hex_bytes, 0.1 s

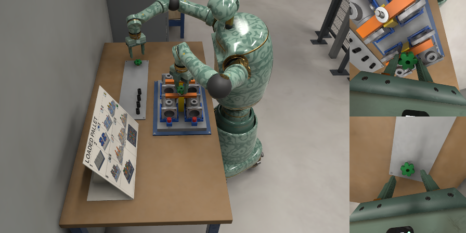R -227 1023 1522, 0 100 1, -87 0 -50, 66. L 34 940 1102, 1 100 1, 75 0 -66, 46. Base. Camera 1104, 0 72 70, 100 0 0

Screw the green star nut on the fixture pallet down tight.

8008008008008008006738018028057FF8027F7EE4800800800
